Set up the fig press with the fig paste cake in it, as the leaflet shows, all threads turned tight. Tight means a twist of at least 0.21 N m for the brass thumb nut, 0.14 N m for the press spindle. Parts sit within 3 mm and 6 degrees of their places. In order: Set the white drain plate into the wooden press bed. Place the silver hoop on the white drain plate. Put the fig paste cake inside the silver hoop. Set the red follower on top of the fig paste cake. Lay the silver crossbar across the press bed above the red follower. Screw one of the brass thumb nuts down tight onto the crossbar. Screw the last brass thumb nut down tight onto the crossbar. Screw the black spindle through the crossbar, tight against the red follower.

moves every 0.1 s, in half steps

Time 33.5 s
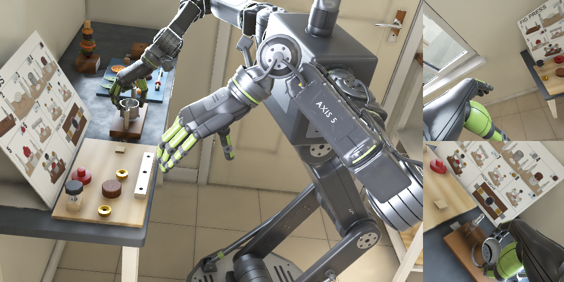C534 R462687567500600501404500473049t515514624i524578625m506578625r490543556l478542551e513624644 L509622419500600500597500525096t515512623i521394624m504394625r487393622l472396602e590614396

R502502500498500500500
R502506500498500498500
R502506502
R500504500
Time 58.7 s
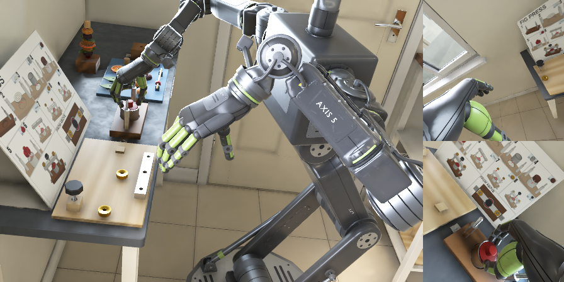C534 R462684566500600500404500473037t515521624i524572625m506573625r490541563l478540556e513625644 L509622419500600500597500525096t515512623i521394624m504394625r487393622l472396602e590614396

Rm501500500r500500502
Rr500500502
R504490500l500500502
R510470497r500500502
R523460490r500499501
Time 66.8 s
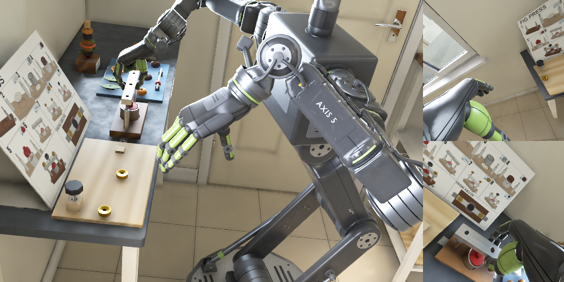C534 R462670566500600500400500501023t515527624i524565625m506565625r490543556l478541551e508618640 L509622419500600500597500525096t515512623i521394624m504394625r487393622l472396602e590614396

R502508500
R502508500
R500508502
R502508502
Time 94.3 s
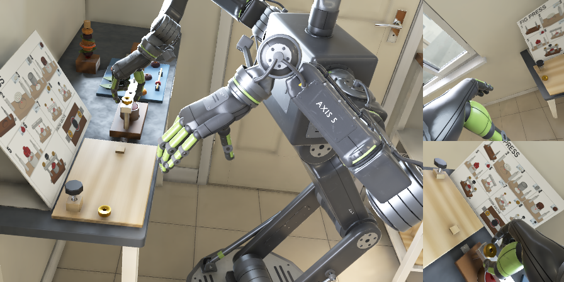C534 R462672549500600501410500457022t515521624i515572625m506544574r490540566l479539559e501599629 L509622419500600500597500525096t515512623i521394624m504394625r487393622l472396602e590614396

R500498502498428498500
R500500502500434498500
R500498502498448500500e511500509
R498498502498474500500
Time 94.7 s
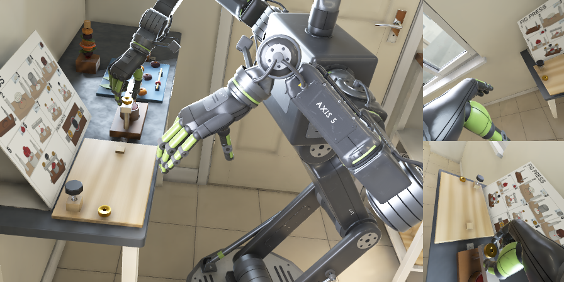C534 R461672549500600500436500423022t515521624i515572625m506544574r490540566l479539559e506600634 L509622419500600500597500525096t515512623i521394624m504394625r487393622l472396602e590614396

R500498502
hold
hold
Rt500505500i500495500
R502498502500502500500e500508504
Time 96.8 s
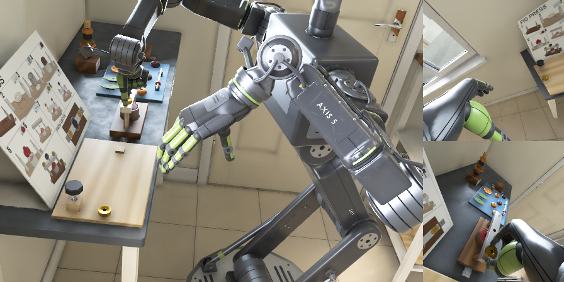C534 R462672549500600500519500598013t513527624i515566625m506544564r490541557l478541552e484603590 L509622418500600500597500525096t515512623i521394624m504394625r487393622l472396602e590614396

R498496502498614500500
R500496504498614500500i502488497m500501499r499501499l500501499
R502496502498614500500
R504498500500614502500t501509498r499501499
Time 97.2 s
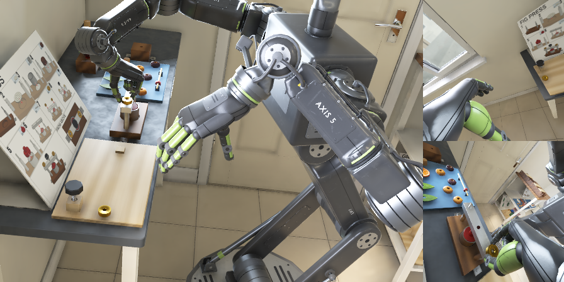C534 R461672549501600501587499549011t517530624i516567626m506545563r490542556l478542551e483609590 L509622419500600500597500525096t515512623i521394624m504394625r487393622l472396602e590614396

R504498500498612502500e506508544
R502498500498612502500
R502498498498614502500
R500500498498614502500
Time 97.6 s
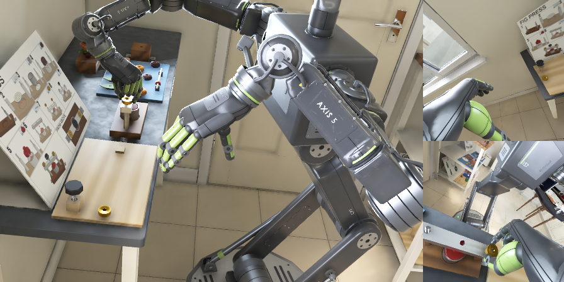C534 R462672549501600501594500466011t518530624i516567626m506545563r490542556l478542551e486611604 L509622419500600500597500525096t515512623i521394624m504394625r487393622l472396602e590614396

R500500498496614502500t499508498r500501500
R500500498498614504500e549492596
R498500498498614504500
R496502498498614504500t497508498
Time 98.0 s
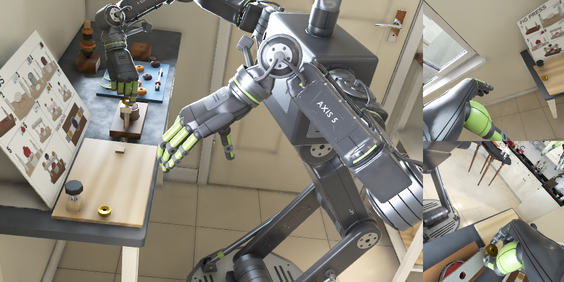C534 R462672549501600501546500411012t519529624i516567626m506545563r490543556l478542551e495609623 L509622419500600500597500525096t515512623i521394624m504394625r487393622l472396602e590614396

R496502498498602504500e549474558
R496500500498586504500
R494500503498576504500
R494500503498552502500
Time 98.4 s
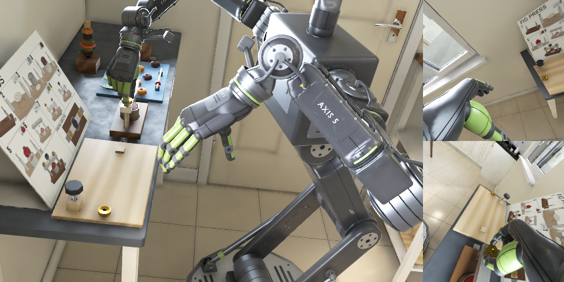C534 R462671548501600500475500403012t518528624i516566626m506545563r490543556l478542551e504603633 L509622418500600500597500525096t515512623i521394624m504394625r487393622l472396602e590614396

hold
Rt497511497i501488496
hold
R500500502500500500500
hold
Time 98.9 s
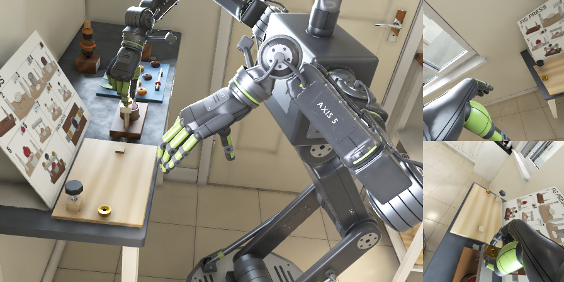C534 R462672548502600499470500405012t517528624i516565625m506545563r490543556l478542551e504602633 L509622419500600500597500525096t515512623i521394624m504394625r487393622l472396602e590614396

hold
hold
hold
R500498502500500500500
hold
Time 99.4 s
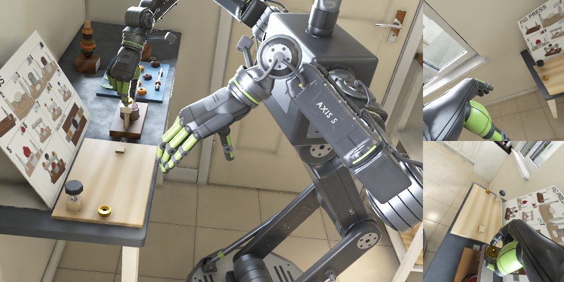C534 R463671548503600499469500405012t516528624i516565625m506545563r490543556l478542551e504601633 L509622419500600500597500525096t515512623i521394624m504394625r487393622l472396602e590614396

hold
hold
R496500504501488506500t499507498i501493498
R493502507501474506500t500501500i500499500
R492500505500450504500t499498500i500502500e483538493
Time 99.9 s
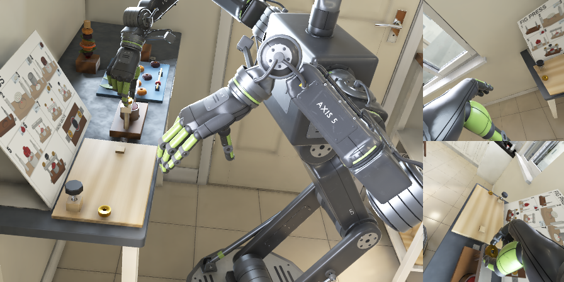C534 R462672548501600499475500403013t518528624i516566625m506545563r490543556l478542551e504603633 L509622419500600500597500525096t515512623i521394624m504394625r487393622l472396602e590614396

R494500505500424502500t498496500i500503500
R496500504500402500500t498496500i500504500
R500500502500390500500i500502500
R502498500498388498500
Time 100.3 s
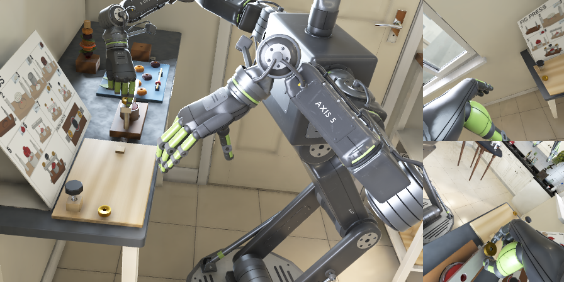C534 R461672549500600500544500410020t516523624i516571625m506545563r490543556l478542551e495610624 L508622419500600500597500525096t515512623i521394624m504394625r487393622l472396602e590614396

R504496502500388498500
R504496502500390500500e453496404
R502496502500390500500
R500496504502388500500
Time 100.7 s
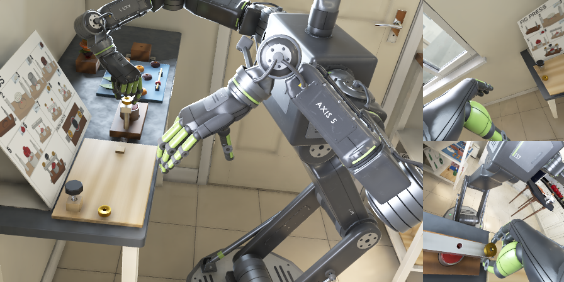C534 R461672549500600499593499463021t516522625i516571625m506545563r490543556l478542551e486611605 L509622419500600500597500525096t515512623i521394624m504394625r487393622l472396602e590614396

R500498504502388500500e479486416
R498498502502388500500e489464423
R500498504502390500500
R500498504502390500500
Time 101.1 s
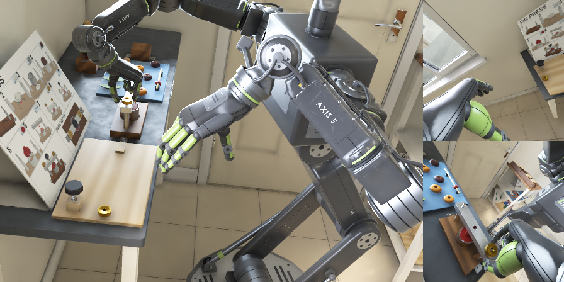C534 R461672548500600500584500554021t516522625i516571625m506545563r490543556l478542551e483606590 L509622418500600500597500525096t515512623i521394624m504394625r487393622l472396602e590614396

R500498504502390498500
R500498504502390498500m500499505r500499504l500500502
R502498504500390498500t499499500i499501500m500498507l501498505
R502498504500390498500m500498508r500497504l500498503
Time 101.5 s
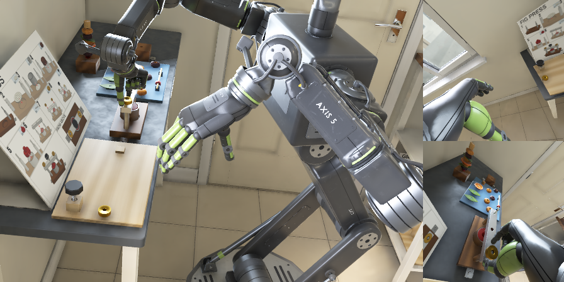C534 R461672549500600500515499599020t516522625i516571625m506544567r490542559l478541553e484602589 L509622419500600500597500525096t515512623i521394624m504394625r487393622l472396602e590614396

R502498502500390500500m500500506r500499505l501498505e513470533
R502500502500390498500i500501500m500501504r500499505
R502500502500390498500m500500502l501499504
R502500502500390498500m500500502r500500502l500500502
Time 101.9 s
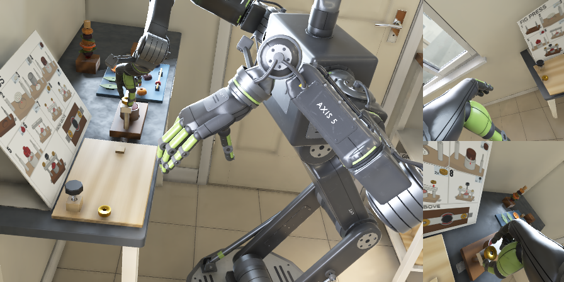C534 R461672549500600500436500577022t515521625i515572625m507543573r490540565l479539558e487597600 L509622418500600500597500525096t515512623i521394624m504394625r487393622l472396602e590614396

R502498502500390498500r500500501
R502500504500390498500e542496595
R502500502500392498500
R502500502500394498500
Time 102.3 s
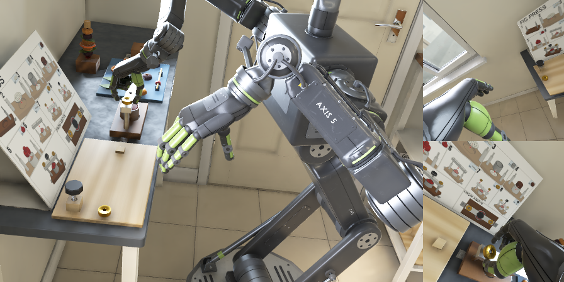C534 R461672549500600501400500503022t515521625i515572625m507543574r490540566l478539559e496597619 L509622419500600500597500525096t515512623i521394624m504394625r487393622l472396602e590614396

R502500502498398498500
R502498502498412500500
R500498502498426500500e529504534
R500500502498434498500
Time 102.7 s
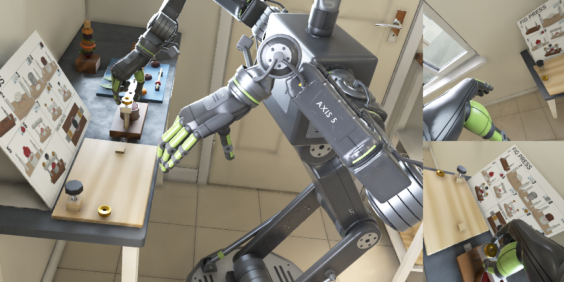C534 R462672549499600501420500439022t515521625i515572625m507543574r490540566l478539559e504600633 L509622419500600500597500525096t515512623i521394624m504394625r487393622l472396602e590614396

R498498502498448498500
R498496502500474500500
hold
hold
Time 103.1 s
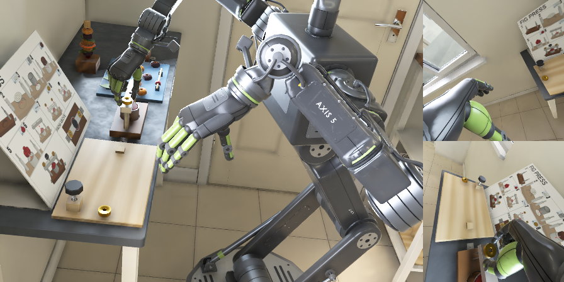C534 R461672549500600500437500423022t515521625i515572625m507543574r490540566l478539559e506600634 L509622419500600500597500525096t515512623i521394624m504394625r487393622l472396602e590614396

Rt500505500i500495500
R502500502500502500500e501510506
R502500502500506500500t500505500i500495500e498514502
R502498502500514500500t500505500i500495500e498514502
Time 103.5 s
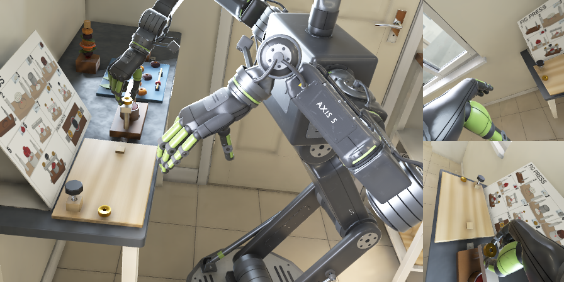C534 R461672549500600500434500425015t515526625i515568626m507543574r490540566l478539559e506601635 L509622419500600500597500525096t515512623i521394624m504394625r487393622l472396602e590614396

R502498500500534500500t499500500i500495500e494520503
R502498500500556502500t500504499i500495499
R502498500500576502500t502509497i501491497m500500497r500501498l501500498e471510472
R500496500500588502500t503514496i502488496r500500497
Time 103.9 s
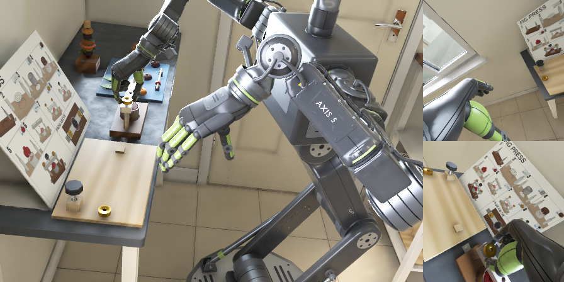C534 R462672549500600500407500463013t514526624i515566625m507543573r490541565l479539558e502605632 L509622419500600500597500525096t515512623i521394624m504394625r487393622l472396602e590614396

R500496500500600502500m500500497r500500497l501501497
R500494500500608504500t503514497m500500497r500500497e442482409
R498494498500612504500m500500497r500500497l501500498
R496494498500614504500t504514497m500500497r500500497l500500498
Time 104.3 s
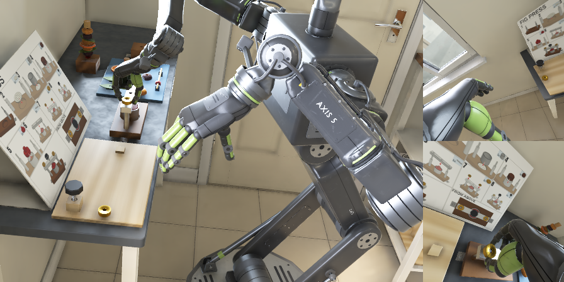C534 R462672549500600500409500542014t512525624i516564625m507543569r490540561l479540555e491603615 L509622419500600500597500525096t515512623i521394624m504394625r487393622l472396602e590614396

R496494500502614502500m500500497l500500498e463484397
R496494502502614502500t506515497m500500497r500501497l500500498e477462398
R496492502500616504500
R496492502500616504500t507515497i501491498m500500497r500501498l500501498
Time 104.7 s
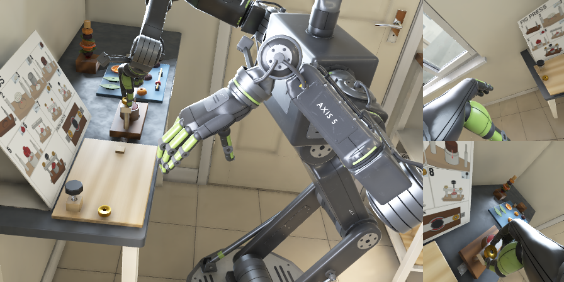C534 R462672549499600500473500596013t512526624i516565625m507543566r490541558l479540553e486600595 L509622418500600500597500525096t515512623i521394624m504394625r487393622l472396602e590614396

R496496504500614500500t507516496r500501498
R496496502500614500500
R498496504500614502500i501490497m500501499r500501499l500501499
R498496504498614502500
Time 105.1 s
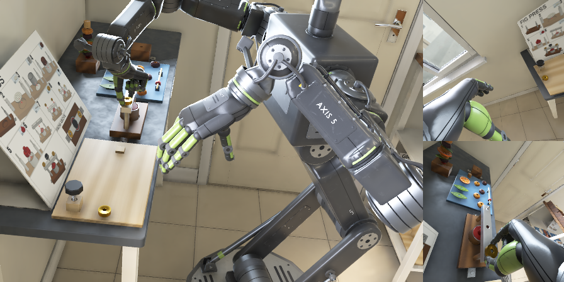C534 R462672549500600501555499584013t514528624i515567625m507544563r490542557l478541551e483606588 L509622418500600500597500525096t515512623i521394624m504394625r487393622l472396602e590614396

R498496504498614502500
R498496504498614502500t506512497i502487497m500501499r499501499e502512528
R500496504498614502500
R500498502498616502500
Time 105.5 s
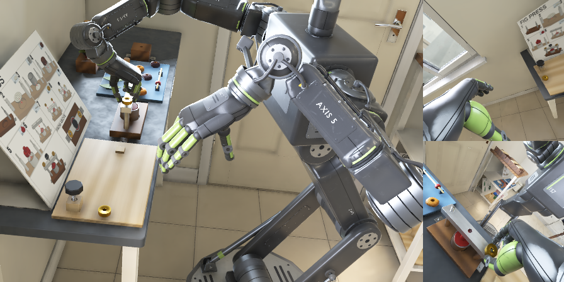C534 R462672549500600501599500513013t517529624i515568626m507545562r490543556l478542551e483610594 L509622419500600500597500525096t515512623i521394624m504394625r487393622l472396602e590614396

R500498502498616502500t503511497i502486496
R500498504498614502500
R500500504496614502500e538494595
R500500502496616502500t501511497
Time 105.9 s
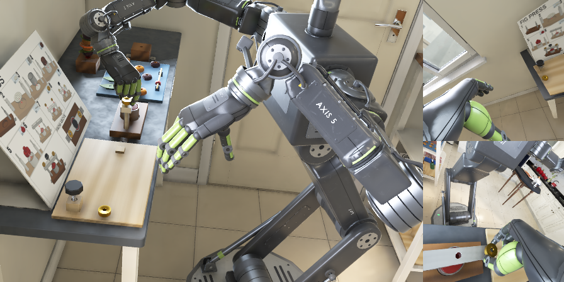C534 R462672549500600501575500434013t517529624i515567625m507545562r490543556l478542551e489610612 L509622419500600500597500525096t515512623i521394624m504394625r487393622l472396602e590614396

R500500502498616502500
R500500502498616502500
R500500502498604502500
R500500502498588502500e542468542
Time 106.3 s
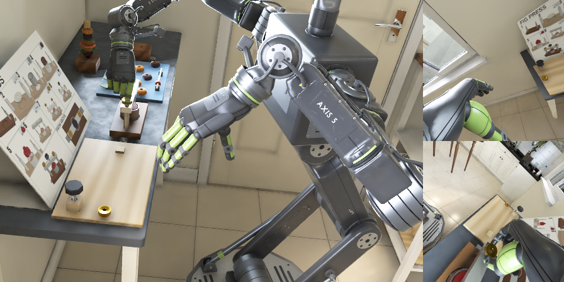C534 R462672549501600500504500400013t517528624i515567625m507545562r489543556l478542551e500607630 L509622419500600500597500525096t515512623i521394624m504394625r487393622l472396602e590614396

R498500502498578502500t500511497
R500500502498558502500
R500498502498528502500
hold
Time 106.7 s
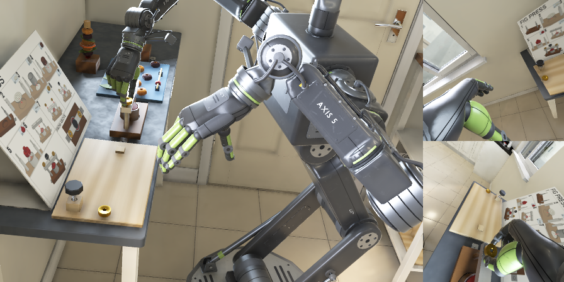C534 R462672549500600499471499404013t517528624i515566625m507545562r489543556l478542551e505601633 L509622419500600500597500525096t515512623i521394624m504394625r487393622l472396602e590614396

hold
R500500502t499512497
R500500502500496500500t499506499i501494499
R500500502500488500500t500501500i500500501
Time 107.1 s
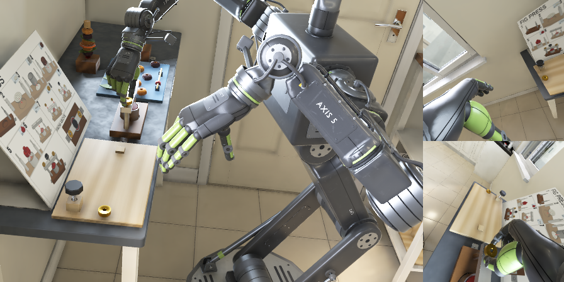C534 R462672549500600499473499404014t517527624i515567625m507545562r489543556l478542551e505601633 L509622419500600500597500525096t515512623i521394624m504394625r487393622l472396602e590614396

R500500502500466500500t500498500i500502500e488528495
R500500502500436498500t500496500i500504500
R500498502500412498500
R500496500500398498500t500497500
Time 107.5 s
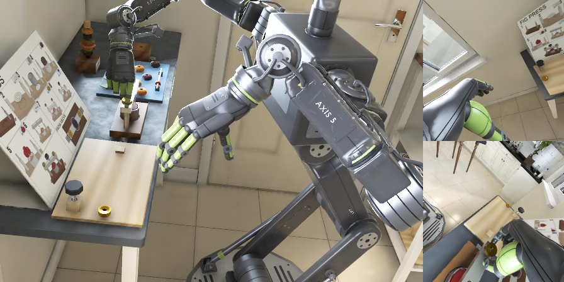C534 R461672549500600500515500401019t517524624i515571625m507545562r489543556l478542551e499608629 L509622419500600500597500525096t515512623i521394624m504394625r487393622l472396602e590614396

R502496500500392500500t500498500m500500501r500500501
R502496500500388500500t499499500m500499503r500499502l500499502
R502496502500388498500t499499500m500499504r500498502l501498502
R500498502500388498500i500501500m500499505r500498503l501498503e459496403
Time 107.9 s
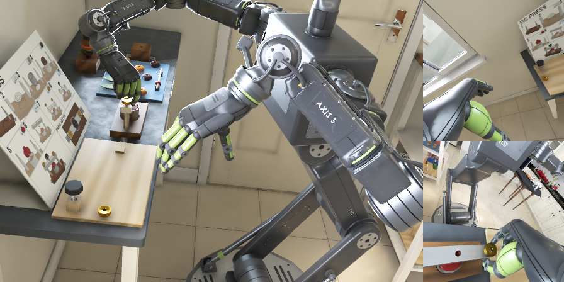C534 R461672549500600499583499444020t517522624i515571625m507544565r490542558l478541553e489611612 L509622419500600500597500525096t515512623i521394624m504394625r487393622l472396602e590614396

R500498504502388500500t499499500m500499505r501498503l501499503
R500496504502390500500m500500504l501499502
R500496504502390500500m500500503r500500502l500500502e485482425
R500498504502388500500m500500503r500500502l500500502e494462432
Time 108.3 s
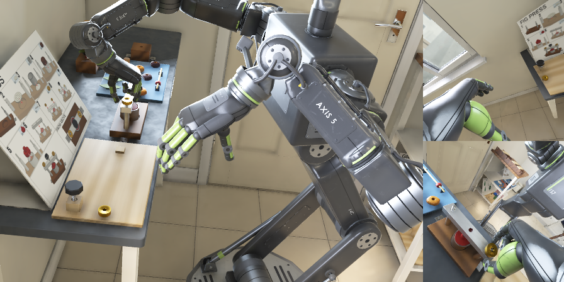C534 R461672549501600499594500535021t516521624i515572626m507544571r490540561l479539556e484609594 L509622419500600500597500525096t515512623i521394624m504394625r487393622l472396602e590614396

R500496504502388500500l500500502e501452444
R500496504502390500500t499500500m499500502r500500502e504454457
R500498504500390498500m499500502r500500502l500500502
R500500504500390498500r500500502
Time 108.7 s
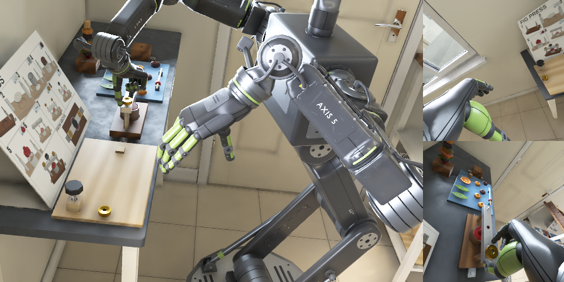C534 R461672549501600500535500594021t515521624i515572626m506543573r490540564l478539558e485600586 L509622418500600500597500525096t515512623i521394624m504394625r487393622l472396602e590614396

R500498504500390498500m500500501r500500502l500500502e509472511
R502498502500390498500r500500502
R502498502500390500500l501500501
R502500502500392500500
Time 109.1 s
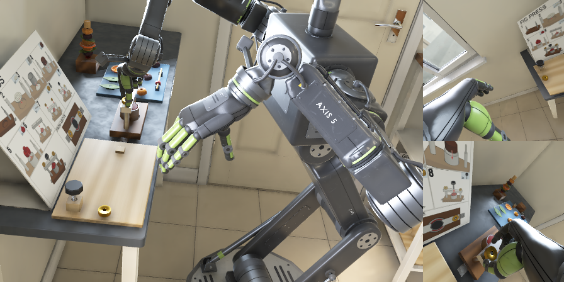C534 R461672549500600500453500588022t515521624i515573626m506543574r490540566l479539560e487594592 L509622419500600500597500525096t515512623i521394624m504394625r487393622l472396602e590614396

R502500502500392498500
R502500504500390498500
R502498504500390498500
R504500502500390498500e540526607
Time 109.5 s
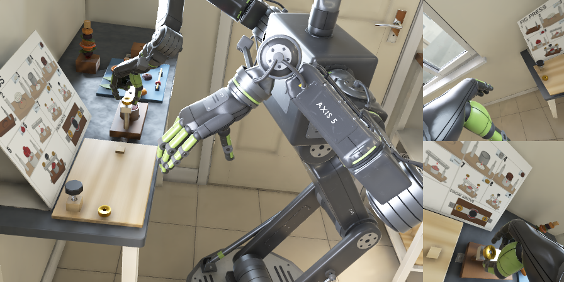C534 R461672549500600500403500524022t515521624i515573626m506543574r490540566l479539560e492592610 L509622419500600500597500525096t515512623i521394624m504394625r487393622l472396602e590614396

R502500500500392498500
R502500502498396498500
R502498502498404498500
R500498502498420500500
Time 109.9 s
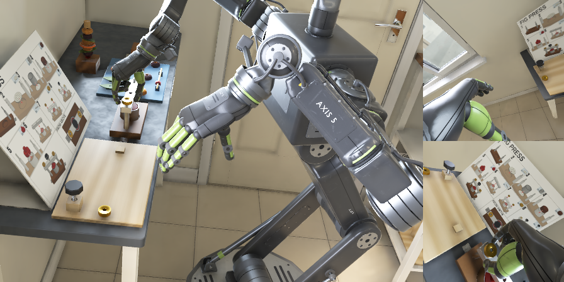C534 R462672549500600500413500451022t515521624i515573626m506543574r490540566l479539560e502599630 L509622419500600500597500525096t515512623i521394624m504394625r487393622l472396602e590614396

R500500502498430500500
R500500502500438498500
R498496502500460500500
hold
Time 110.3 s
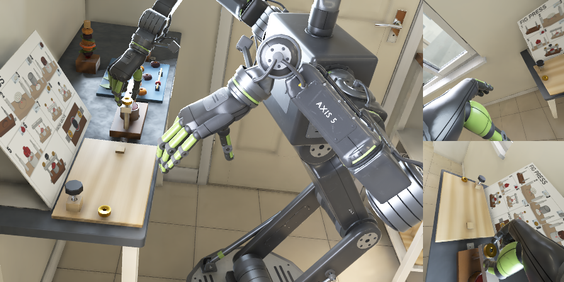C534 R461672549500600500437500423022t515521624i515573626m506543574r490540566l479539560e506600634 L509622419500600500597500525096t515512623i521394624m504394625r487393622l472396602e590614396

hold
hold
Rt500505500i500494500
R502500502498502500500e500510502
R502500502498506500500t500505500i500494500e500512504
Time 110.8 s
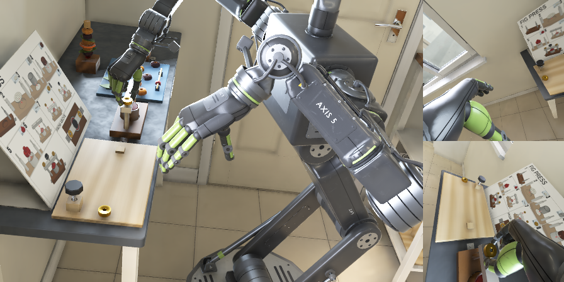C534 R461672549500600499436499423016t515525624i515568626m506543574r490540566l479539560e506600634 L509622419500600500597500525096t515512623i521394624m504394625r487393622l472396602e590614396

R502498502500514500500t500504500i500494500e498514504
R502498500502534500500t500501499i500497499e492522501
R500498500502558500500t501506499i501492498m500500499r500501499l500500499
R500498500500580502500t502511497i502488496m500500497r500500497l500500497e470530477
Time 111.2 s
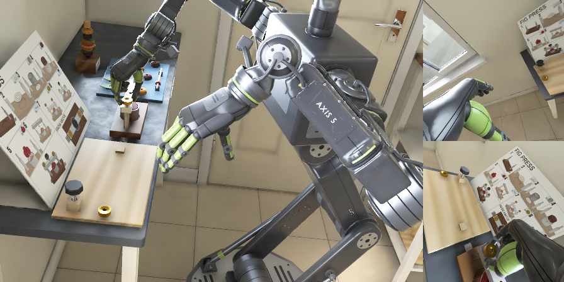C534 R461672549500600501415501448014t515526624i515566625m506543573r490540565l479539559e504604634 L509622419500600500597500525096t515512623i521394624m504394625r487393622l472396602e590614396

R500496500500596504500t502513497i502487496
R500496502498606502500t502514497m500500497r500500497l501500497
R500494500498610502500m500500497r500500497l501501498
R498494500500614502500i501489497m500500497l501501498e443486397
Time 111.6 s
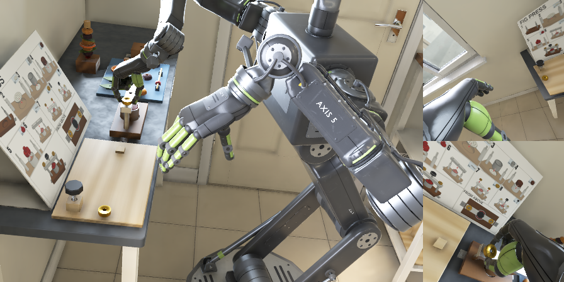C534 R462673549500600499403501525013t514526624i516565625m506543569r491540561l479540556e493607620 L509622419500600500597500525096t515512623i521394624m504394625r487393622l472396602e590614396

R498494500502614502500m500500497r500500497l500500498
R498494502502614502500e466466393
R498494504502614502500t505514496m500500497r499500497l500500498e483440393
R496492502502616504500
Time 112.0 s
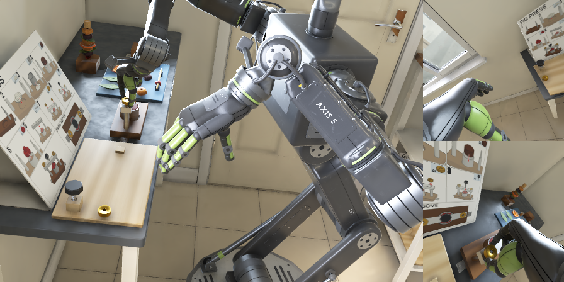C534 R462673549500600500456500590014t512525624i516564625m506543566r490540558l479540553e486600598 L509622418500600500597500525096t515512623i521394624m504394625r487393622l472396602e590614396

R496492502500616502500m500500497r500501498l500501498
R496494502498614502500t506515496m500501498
R496494502498614502500
R498494502498614502500m500501499r499501499l500501499
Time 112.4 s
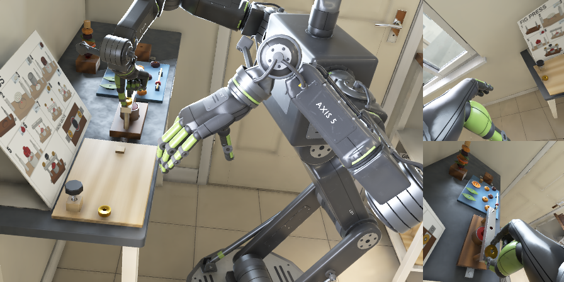C534 R462673549500600501539499592013t513527624i515566625m506544563r491541557l479541552e484605589 L509622419500600500597500525096t515512623i521394624m504394625r487393622l472396602e590614396

R498494502498616502500
R498496504498616502500
R498496504498614502500t506512497i502486496r500502499
R498496502496614502500e506506546
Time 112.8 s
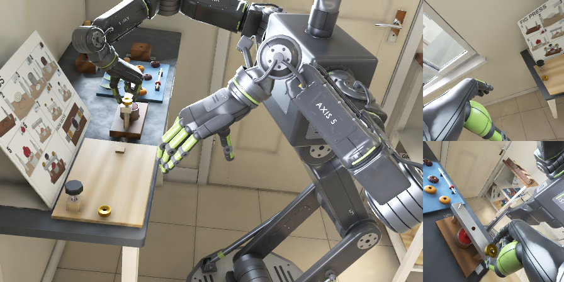C534 R462673549500600501595499530013t515528624i515567625m506545563r490542556l478542551e483610592 L509622418500600500597500525096t515512623i521394624m504394625r487393622l472396602e590614396

R498496502496614502500
R498496504498590502500
R498496504498560500500t502511498
R498496502496544500500
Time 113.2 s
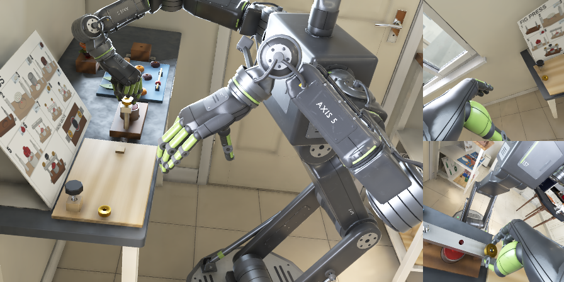C534 R462673549501600501596499472013t516528624i515567625m506545563r490543556l478542551e485610603 L509622419500600500597500525096t515512623i521394624m504394625r487393622l472396602e590614396

R498496502496540502500
R498496502498540502500
R498496502498540502500
R502498502500494500500
